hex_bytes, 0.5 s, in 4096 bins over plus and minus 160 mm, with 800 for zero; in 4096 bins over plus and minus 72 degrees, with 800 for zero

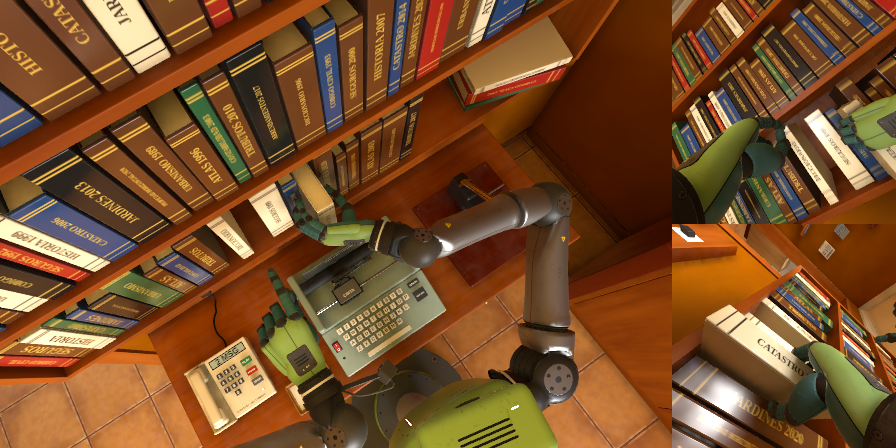R -87 824 316, -55 1 84, -84 5 -55, 48, tips 15 15 124, 21 78 125, 4 78 125, -12 78 122, -27 80 109. L -135 760 107, -43 58 69, 31 81 -49, 0, tips 33 -78 95, 29 -110 121, 5 -40 64, -10 -38 59, -22 -37 55. Camera 2252, -5 95 31, 100 6 0

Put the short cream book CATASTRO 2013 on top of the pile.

7F57FF8218027F3805802800800800800800800800800800800800800800800800800800800800800800FFF800800800800800800800800800800800800800800800
